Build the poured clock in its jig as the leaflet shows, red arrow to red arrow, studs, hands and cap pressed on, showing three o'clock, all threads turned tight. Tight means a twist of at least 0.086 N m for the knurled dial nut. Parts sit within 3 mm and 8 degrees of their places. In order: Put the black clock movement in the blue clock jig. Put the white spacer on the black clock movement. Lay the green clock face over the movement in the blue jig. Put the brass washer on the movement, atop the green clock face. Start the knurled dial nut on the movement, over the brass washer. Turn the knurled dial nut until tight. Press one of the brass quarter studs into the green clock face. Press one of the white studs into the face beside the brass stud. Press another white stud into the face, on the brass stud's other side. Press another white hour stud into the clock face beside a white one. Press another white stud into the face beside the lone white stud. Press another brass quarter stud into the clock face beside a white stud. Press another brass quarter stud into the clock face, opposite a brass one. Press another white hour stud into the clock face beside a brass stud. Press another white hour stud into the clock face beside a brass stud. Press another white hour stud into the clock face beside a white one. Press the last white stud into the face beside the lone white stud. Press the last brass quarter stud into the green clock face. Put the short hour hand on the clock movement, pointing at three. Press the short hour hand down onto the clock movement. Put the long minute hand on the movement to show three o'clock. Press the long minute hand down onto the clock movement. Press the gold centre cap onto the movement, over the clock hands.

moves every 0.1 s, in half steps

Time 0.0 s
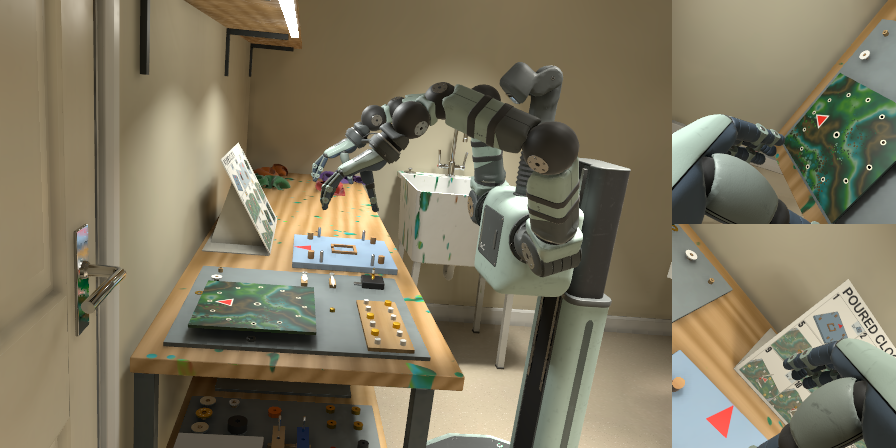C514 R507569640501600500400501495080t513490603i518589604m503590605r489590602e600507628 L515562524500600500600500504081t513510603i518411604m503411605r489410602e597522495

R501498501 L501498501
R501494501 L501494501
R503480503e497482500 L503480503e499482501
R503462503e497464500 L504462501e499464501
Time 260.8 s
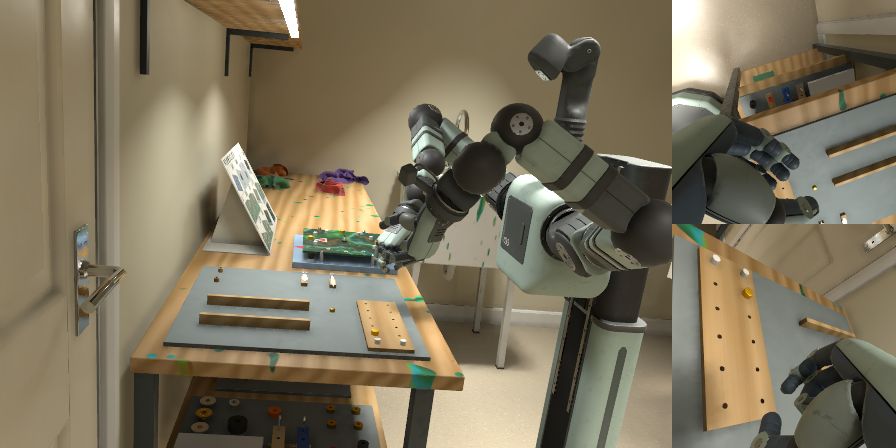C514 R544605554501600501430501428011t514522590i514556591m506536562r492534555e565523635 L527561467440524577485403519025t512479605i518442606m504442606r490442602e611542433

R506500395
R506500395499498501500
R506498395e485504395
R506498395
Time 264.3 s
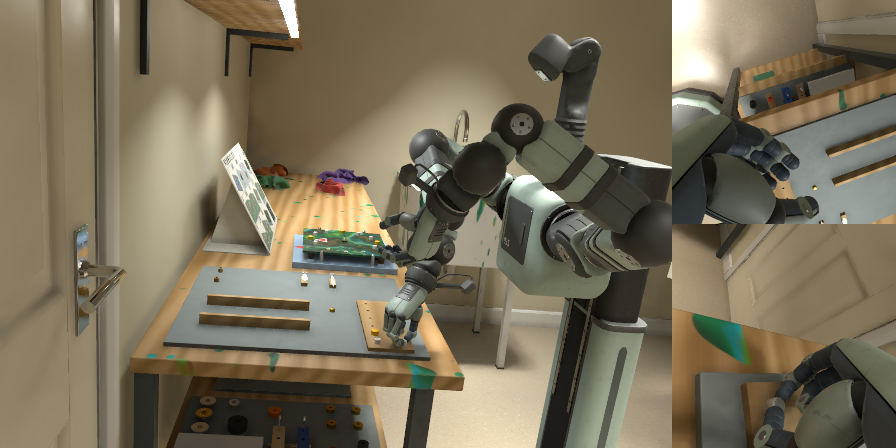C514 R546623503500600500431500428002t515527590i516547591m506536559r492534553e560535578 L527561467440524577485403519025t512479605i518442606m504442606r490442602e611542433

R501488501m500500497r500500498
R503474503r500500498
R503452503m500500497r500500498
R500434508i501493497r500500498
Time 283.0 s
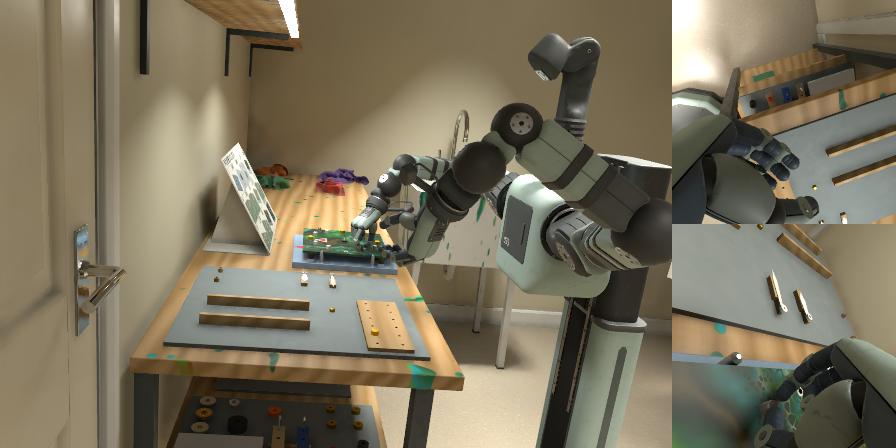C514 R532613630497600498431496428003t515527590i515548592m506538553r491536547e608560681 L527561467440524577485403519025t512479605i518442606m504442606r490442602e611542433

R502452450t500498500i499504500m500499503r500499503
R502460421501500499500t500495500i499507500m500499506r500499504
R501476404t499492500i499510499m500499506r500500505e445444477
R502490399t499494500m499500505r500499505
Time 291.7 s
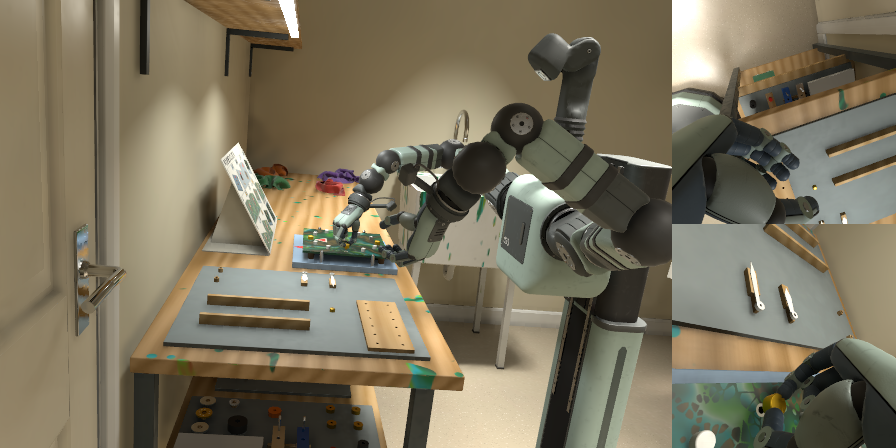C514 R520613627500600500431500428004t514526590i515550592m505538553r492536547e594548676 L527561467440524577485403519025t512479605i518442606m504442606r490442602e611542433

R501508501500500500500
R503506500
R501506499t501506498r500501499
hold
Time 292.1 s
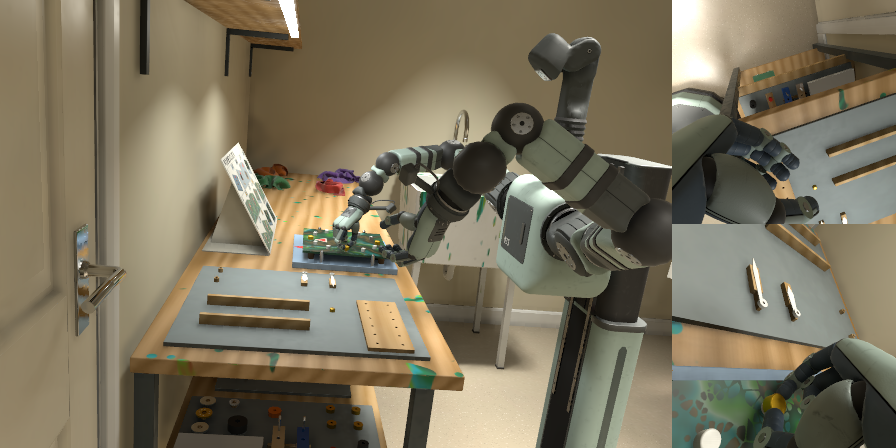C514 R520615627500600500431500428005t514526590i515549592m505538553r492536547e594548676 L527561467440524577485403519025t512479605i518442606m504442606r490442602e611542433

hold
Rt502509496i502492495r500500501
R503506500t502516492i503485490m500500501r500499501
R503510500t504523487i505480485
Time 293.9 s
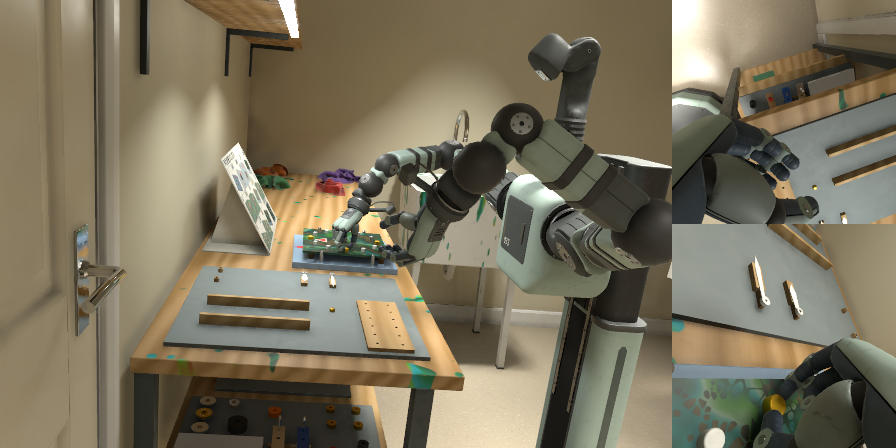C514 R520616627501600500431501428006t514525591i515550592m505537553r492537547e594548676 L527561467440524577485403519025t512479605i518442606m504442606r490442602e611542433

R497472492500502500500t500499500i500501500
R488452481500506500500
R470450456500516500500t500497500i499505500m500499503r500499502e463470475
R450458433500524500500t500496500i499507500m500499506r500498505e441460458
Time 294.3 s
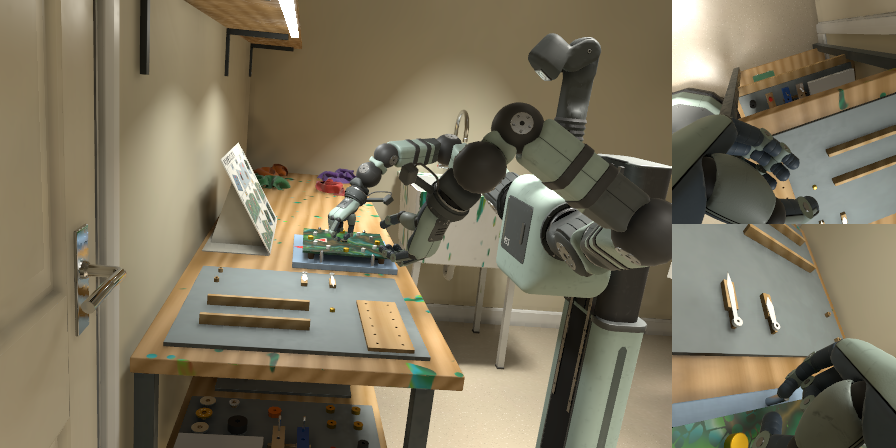C514 R514607620501600500425501434009t514523591i515553592m505537554r492536548e590544673 L527561467440524577485403519025t512479605i518442606m504442606r490442602e611542433

R439476418500526500500t500498500m500499506r500498505
R436492412500528503500m500500505r500498505
R439508415500528503500m500500504r500499504
R445522423499526501500
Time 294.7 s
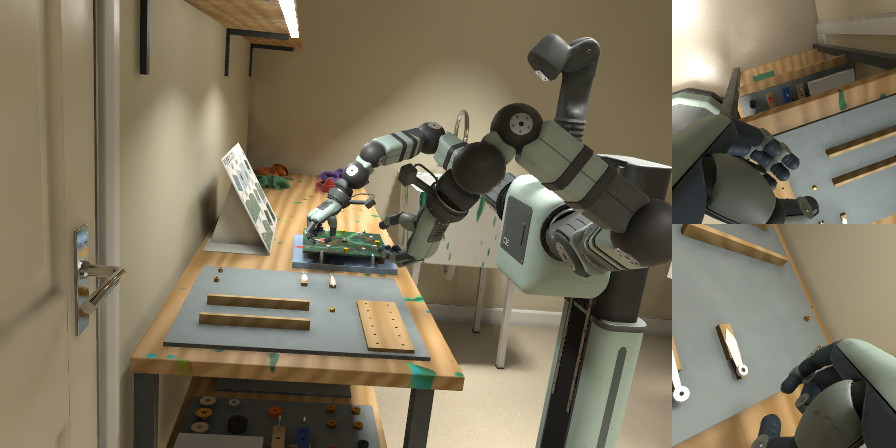C514 R500607601501600501413501451012t514521591i514557592m505536561r492534554e574536658 L527561467440524577485403519025t512479605i518442606m504442606r490442602e611542433

R458536443499520501500r500500502
R473548462499514501500m500500501
R485552481499508501500
R494550492
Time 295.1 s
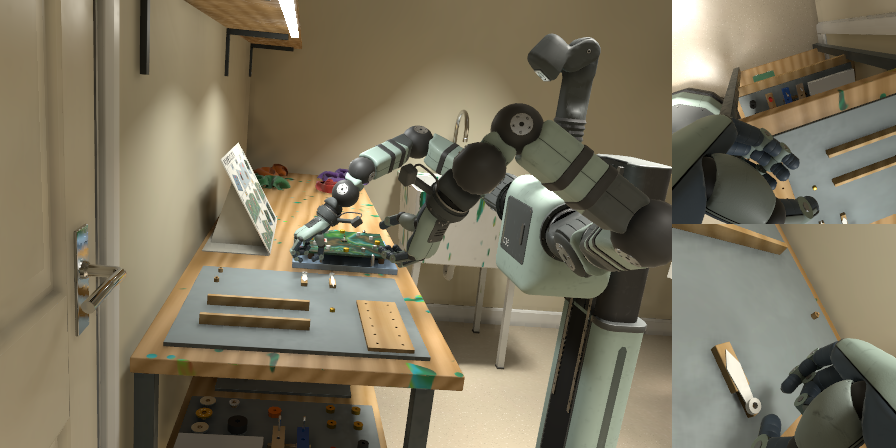C514 R495617593501600500409501459012t514521591i514557592m505536562r492534555e564538648 L527561467440524577485403519025t512479605i518442606m504442606r490442602e611542433

R499532499
R501510501
hold
hold
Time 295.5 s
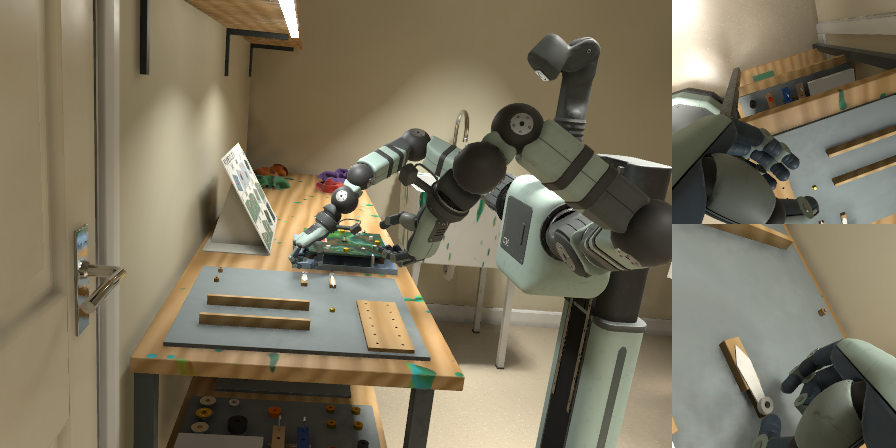C514 R494620593500600500409500459012t514521591i514557592m505536562r492534555e562540647 L527561467440524577485403519025t512479605i518442606m504442606r490442602e611542433

hold
hold
R502500504
hold
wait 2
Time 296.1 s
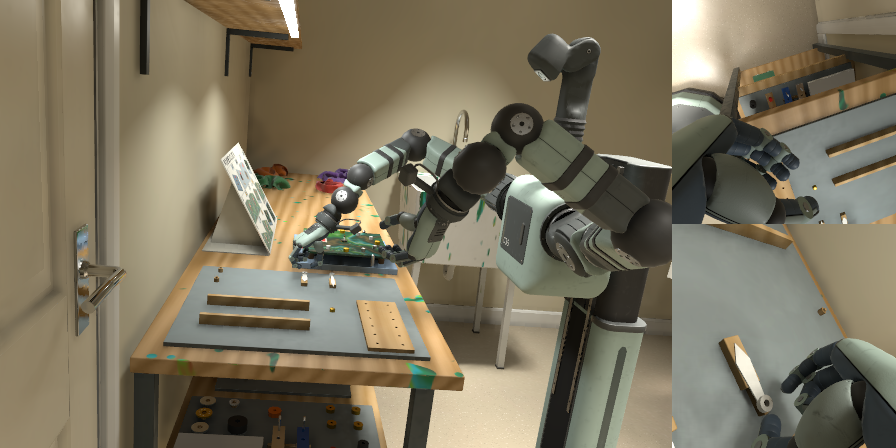C514 R494620593500600500409500459012t514521591i514557592m505536562r492534555e562540647 L527561467440524577485403519025t512479605i518442606m504442606r490442602e611542433

R500508500500502500500
R497516497t501502500i501498500
R497518497t501505500i501494500
R500516500
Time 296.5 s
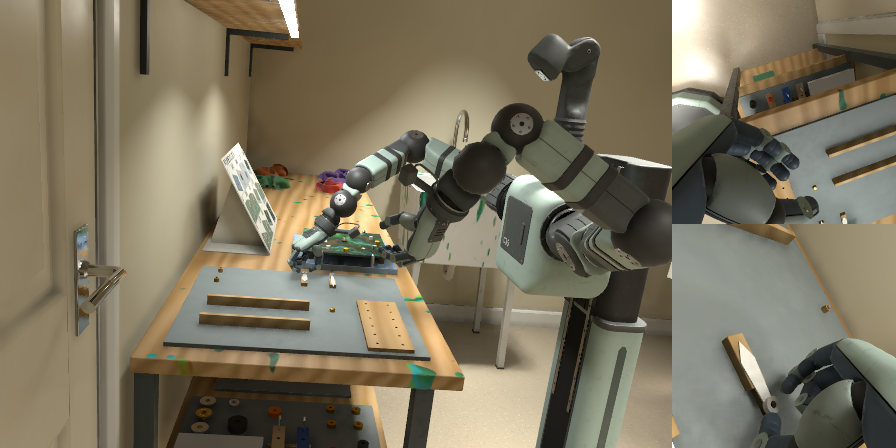C514 R494623593500600500408500460010t514523591i515555592m505536562r492534555e561542646 L527561467440524577485403519025t512479605i518442606m504442606r490442602e611542433

Ri500494500
R503502500t500502500i501494500
Ri501494500
Rt500502499
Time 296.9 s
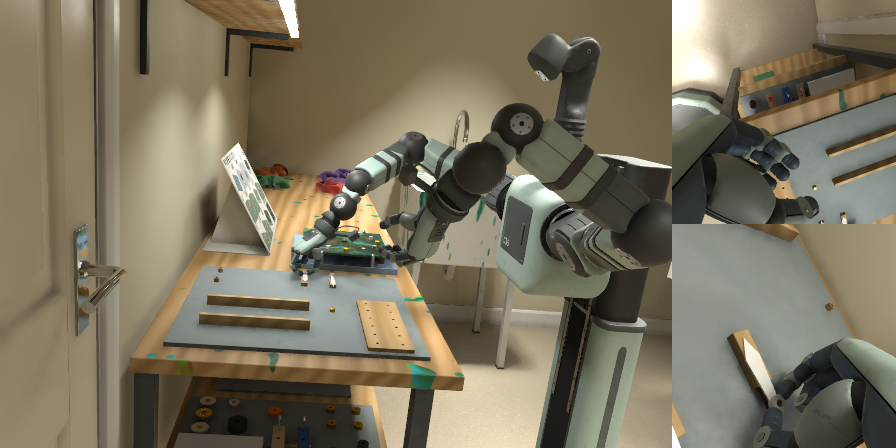C514 R494624593500600500408500460003t515526591i516548593m505536562r492534555e561542646 L527561467440524577485403519025t512479605i518442606m504442606r490442602e611542433

Rt500500499i500498498
Rt500503498i500496497m500500498r500500498
Rt501505497i501494495m500500497
Ri501495497r500500497
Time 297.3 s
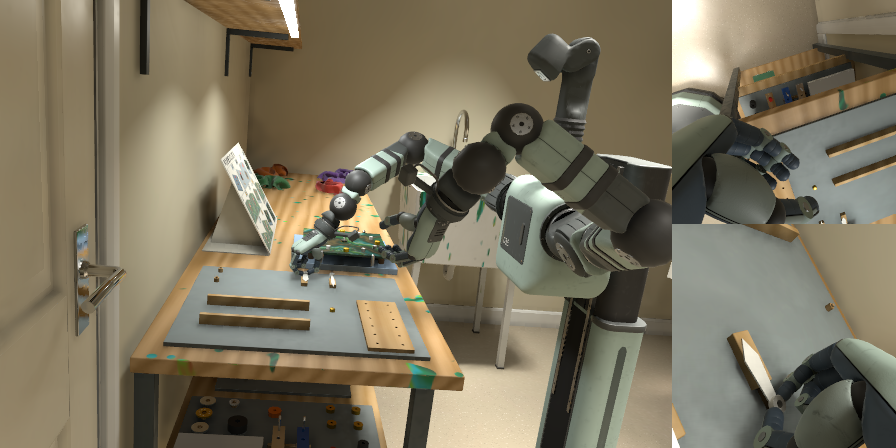C514 R494624592500600500408500460002t515527590i515547592m505536560r492534554e561542646 L527561467440524577485403519025t512479605i518442606m504442606r490442602e611542433

R503496503t501506498i502493497m500500497
R503486503i501493497r500500498e500502503
R503472503500502500500m500500497r500500498
R503454503501510501500r500500498
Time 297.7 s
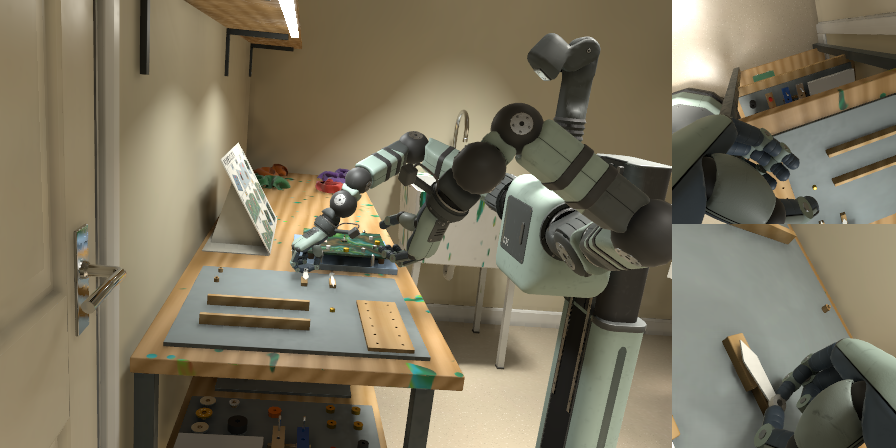C514 R494622593500600500408500461001t515527590i515547592m505536557r492534551e561542647 L527561467440524577485403519025t512479605i518442606m504442606r490442602e611542433

R503436503500520500500
R509428514500538500500m500500498r500500498
R516430530500560500500
R525452547500576500500
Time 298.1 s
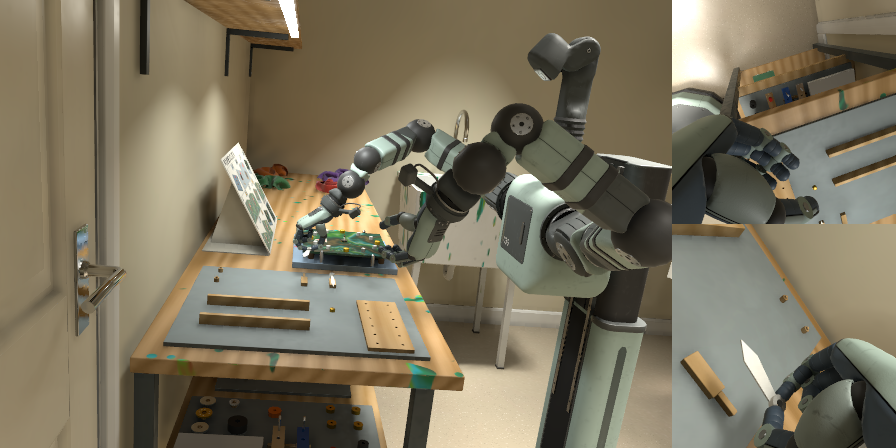C514 R495607596500600500401500489001t515527590i515547592m505536555r492534549e564532645 L527561467440524577485403519025t512479605i518442606m504442606r490442602e611542433

R530478559500586500500m500501498r500501499
R530494565500590500500
R530500565500590500500e490470442
R530502565500590500500m500501499r500501499e495458428
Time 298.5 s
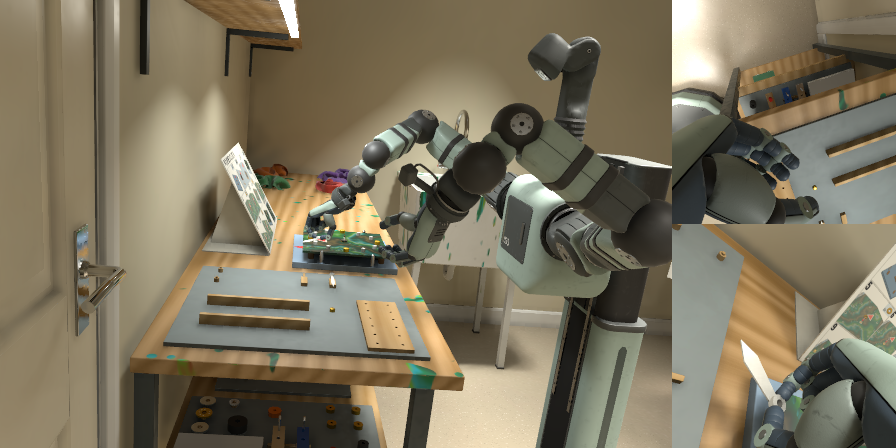C514 R501604609500600499415500552002t515527590i515547592m505537553r492535548e564526636 L527561467440524577485403519025t512479605i518442606m504442606r490442602e611542433

R532500566500592500500e497460419
R532498566500592500500e496470421
R530498565500590500500e492482425
R529500564500590500500e488494430
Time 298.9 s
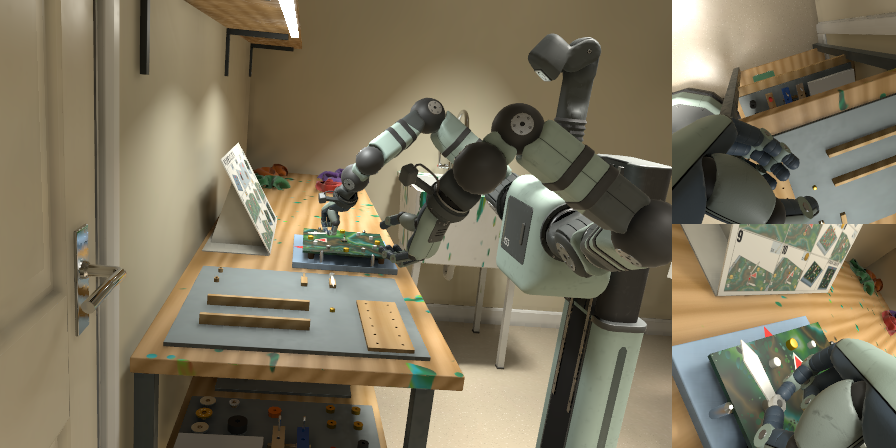C514 R508604623500600499468500595002t515527590i515547592m505538552r492535547e564518621 L527561467440524577485403519025t512479605i518442606m504442606r490442602e611542433

R528500561500590500500e484508437
R528500558500588500500e482518446
R528500558499588499500e478528456
R528500558499588499500e473540470
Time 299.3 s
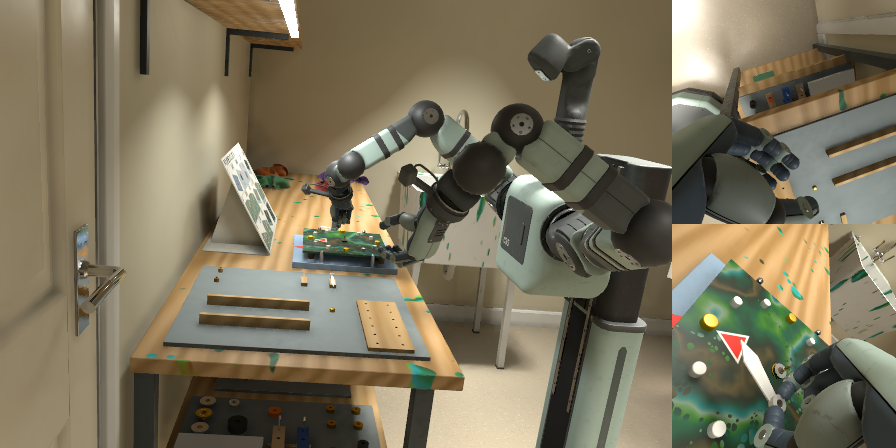C514 R514604636500600500535500594002t515527590i515547592m505538552r492535547e560521610 L527561467440524577485403519025t512479605i518442606m504442606r490442602e611542433

R528500558500588500500e468548485
R528500558500588500500e467556495
R528502555499584499500e468564506
R522518539499558499500
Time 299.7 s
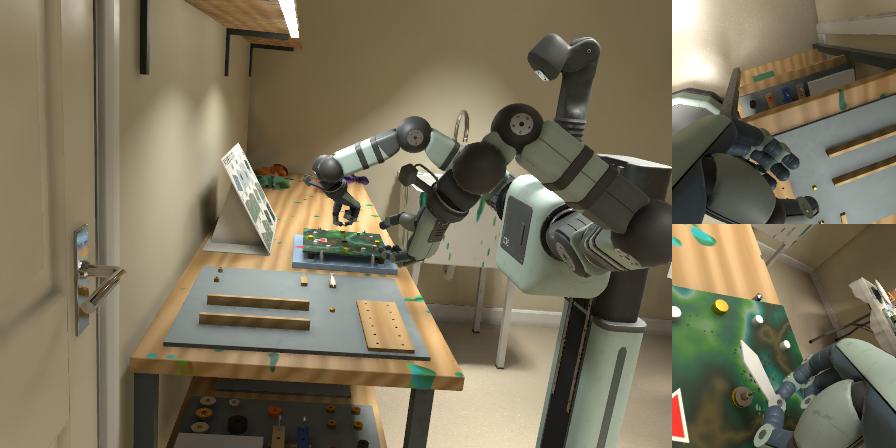C514 R519604649500600500586500552002t515527590i515547592m505538552r492535547e554532609 L527561467440524577485403519025t512479605i518442606m504442606r490442602e611542433

R514530521500532500500
R509522508
hold
hold
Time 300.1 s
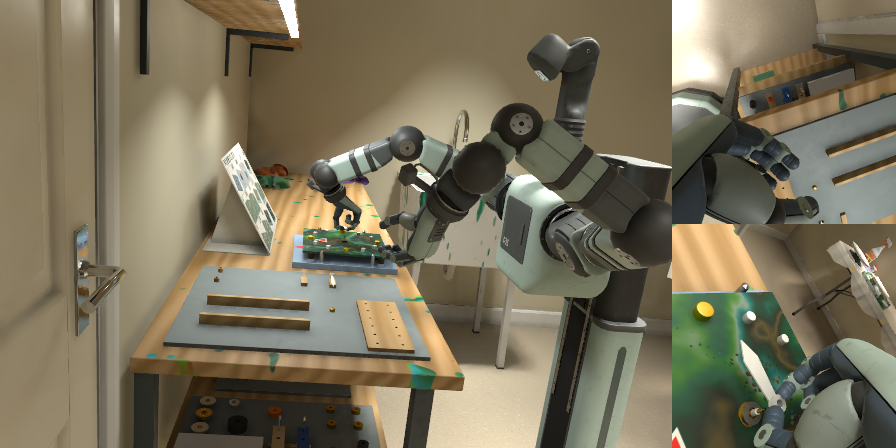C514 R520609651500600501592500539002t515527590i515547592m505538552r492535547e552536612 L527561467440524577485403519025t512479605i518442606m504442606r490442602e611542433

hold
hold
hold
R503502503
R504502501
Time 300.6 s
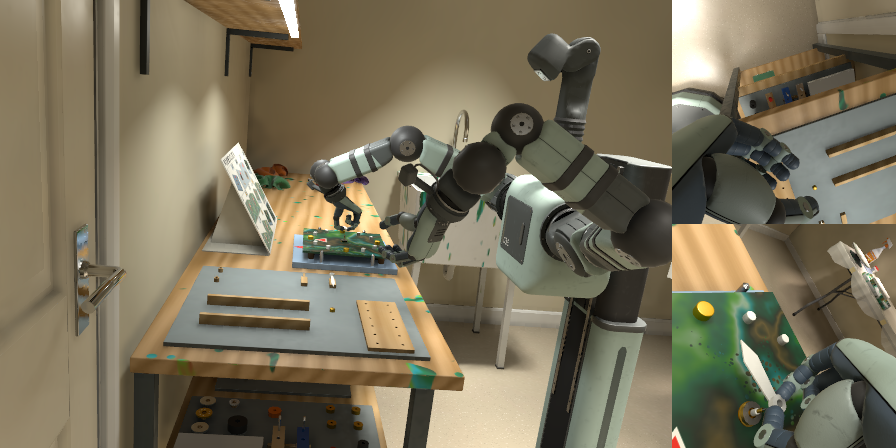C514 R520609651500600501592500539002t515527590i515547592m505538552r492535547e552537612 L527561467440524577485403519025t512479605i518442606m504442606r490442602e611542433

hold
R504500501499502501500
hold
hold
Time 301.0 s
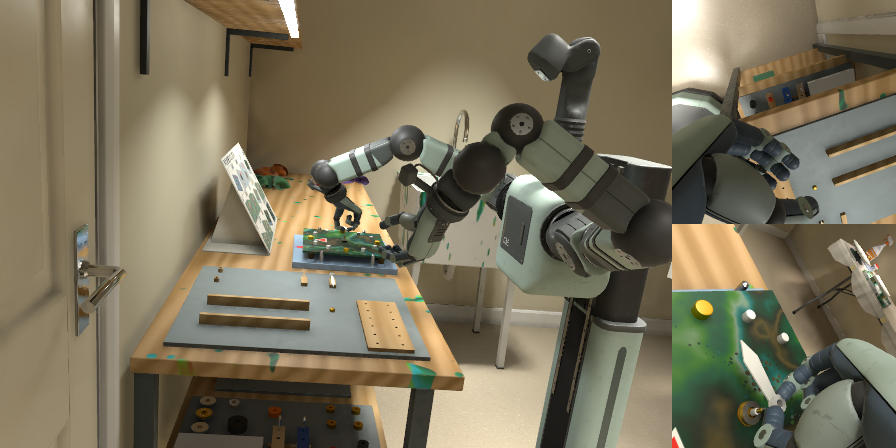C514 R521609651500600500592500539002t515527590i515547592m505538552r492535547e552536612 L527561467440524577485403519025t512479605i518442606m504442606r490442602e611542433

R501508501505498494500t500508497i502490494r499501499
R500518500512498489500
R501522499510498492500t501509497i502489494
R503520500506500497500
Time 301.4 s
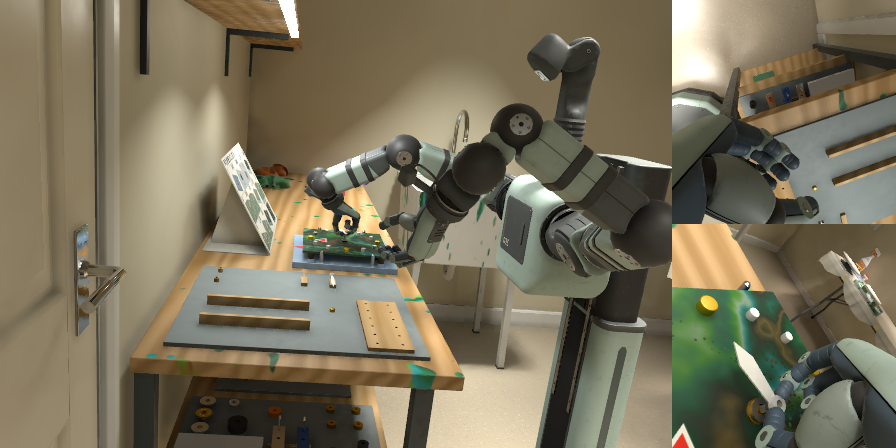C514 R521613651505600506592493539002t514527590i516546592m505538552r491536547e550542608 L527561466440524577485403519025t512479605i518442606m504442606r490442602e611542433

R503516503
R503512503
Rt502510495
hold
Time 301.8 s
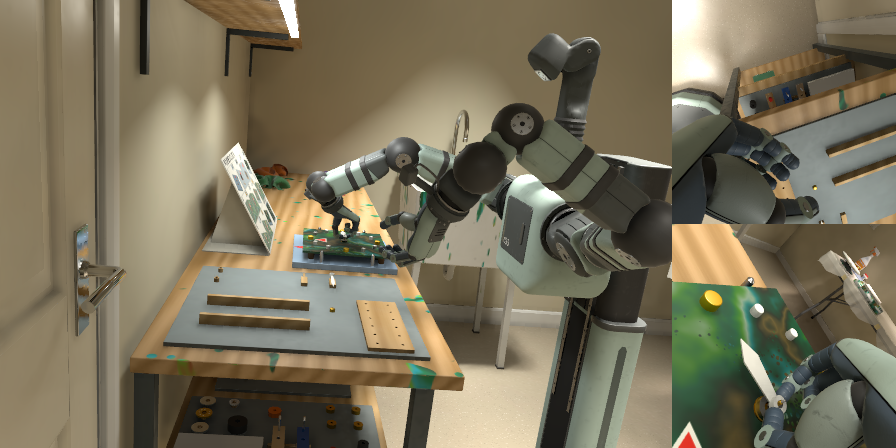C514 R521614651505600507592492539002t515527590i516546592m505538552r491536546e549544608 L527561467440524577485403519025t512479605i518442606m504442606r490442602e611542433

hold
hold
R503500503
R503498503
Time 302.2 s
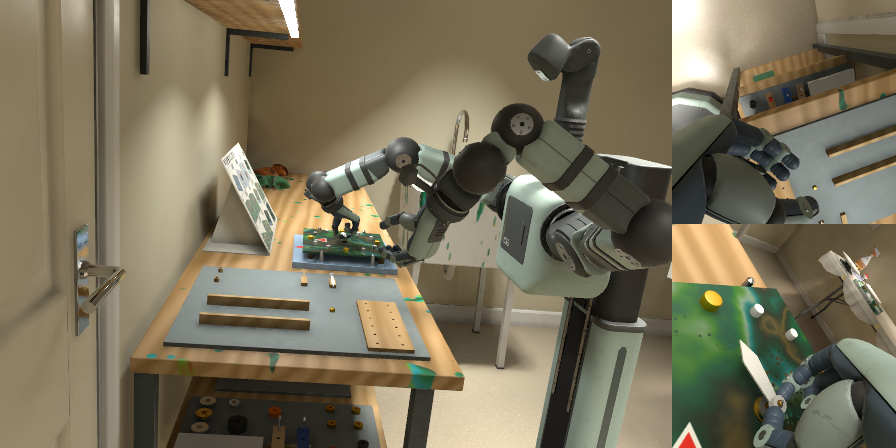C514 R521614651505600507592492539002t515527590i516546592m505538552r491536546e549544608 L527561467440524577485403519025t512479605i518442606m504442606r490442602e611542433

hold
R506500503
R506502503
hold
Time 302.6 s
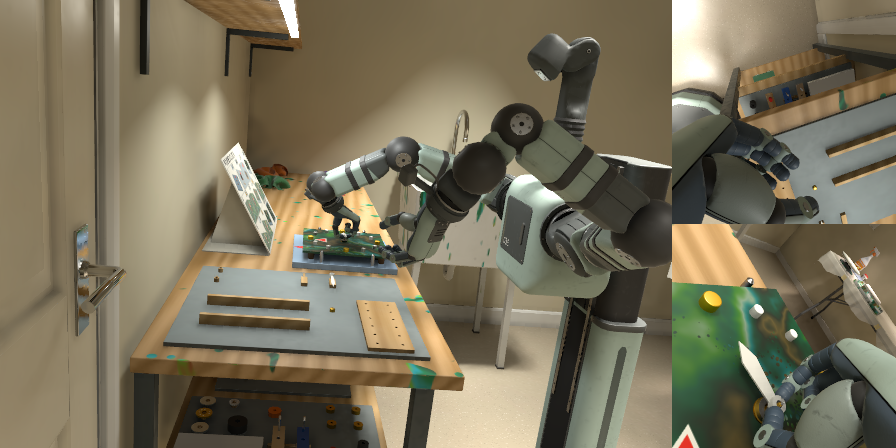C514 R521615651505600507592492539002t515527590i516546592m505538552r491536546e550543609 L527561467440524577485403519025t512479605i518442606m504442606r490442602e611542433

R503504503
R503506503
hold
hold
hold
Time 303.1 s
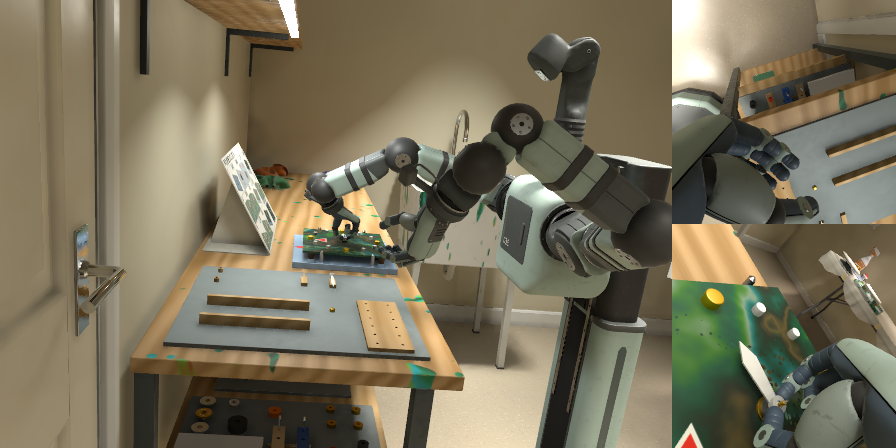C514 R521615651505600507592492539002t515527590i516546592m505538552r491536546e549544609 L527561467440524577485403519025t512479605i518442606m504442606r490442602e611542433

Rt500505498i501495497
Rt500501500i500499500
Rt500499500i500501500
hold
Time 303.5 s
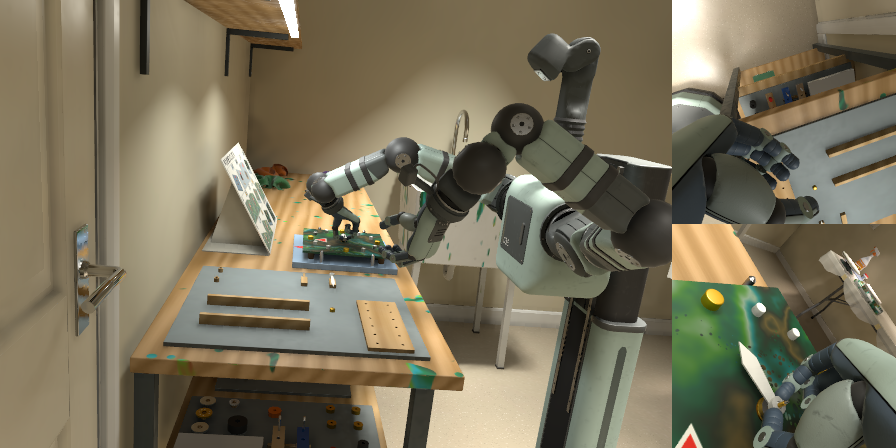C514 R521615651505600507592492539004t515526591i515547593m505538552r491536546e549544609 L527561467440524577485403519025t512479605i518442606m504442606r490442602e611542433

Rt500499499i500501499
hold
Rt500495501i499505499
Rt500492501i499509499m500499504r500499504
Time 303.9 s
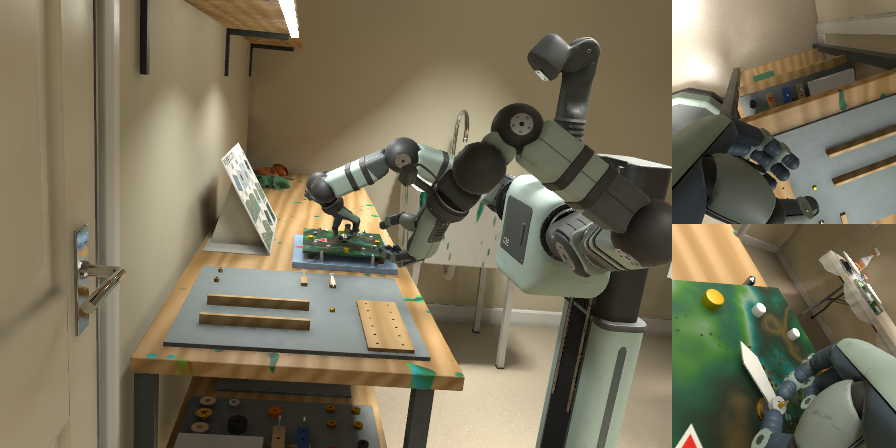C514 R521615651505600507592492539007t515524590i515549592m505538552r491536546e549544609 L527561467440524577485403519025t512479605i518442606m504442606r490442602e611542433

Rt499494500i499508500m500499505
Rt499499499m500500505r500499504
Rt500503500m500500505r501499504
Rt500504500m500500505r501499504
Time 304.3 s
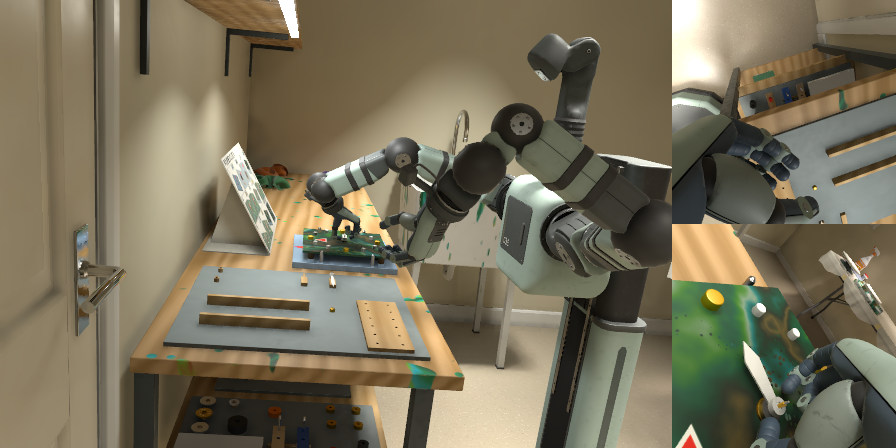C514 R521615651505600507592492539015t514519590i514557592m505537558r491535551e549544609 L527561467440524577485403519025t512479605i518442606m504442606r490442602e611542433

Rr500499504
Ri500499500
R503498500
R503494500
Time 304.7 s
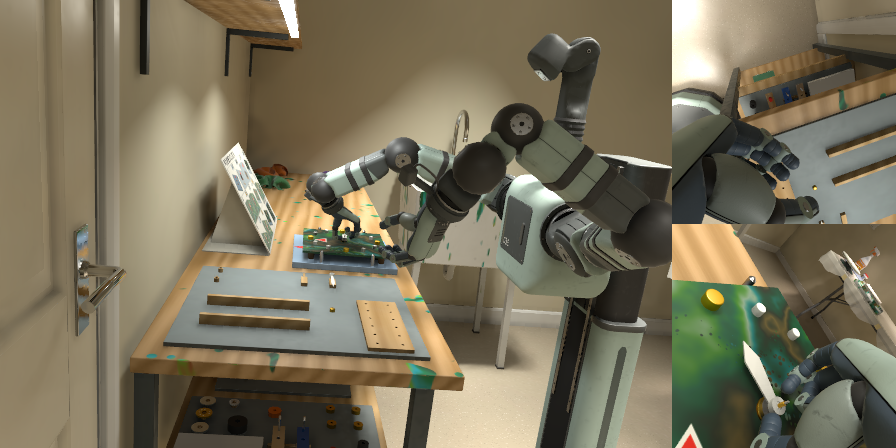C514 R521615651505600507592492539012t514522590i514556592m505537562r491534555e549544609 L527561467440524577485403519025t512479605i518442606m504442606r490442602e611542433

R503490503
R503488503
R503488500494500503500t500503500i500497500
R500492500489500509500t501504500i501495500
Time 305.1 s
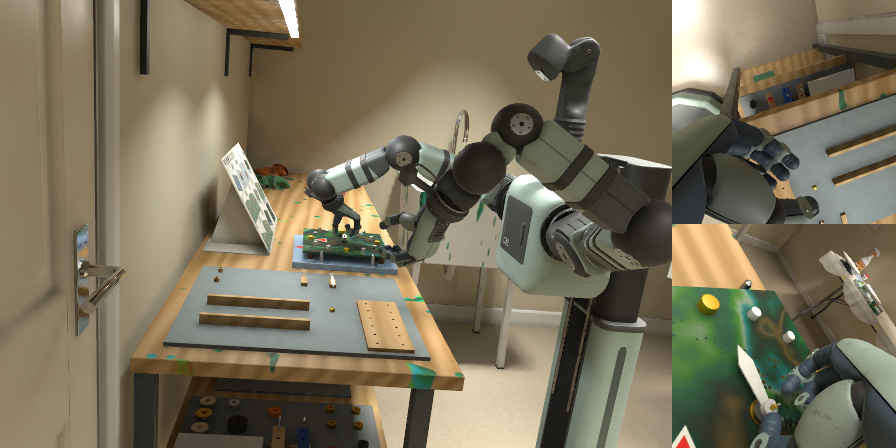C514 R521613651504600505592494539011t514523590i514556592m505537562r491534555e550542609 L527561467440524577485403519025t512479605i518442606m504442606r490442602e611542433

R501496501488500511500i501495500
Rt500503500i500495500
R501502501i500496500
Rt500502500
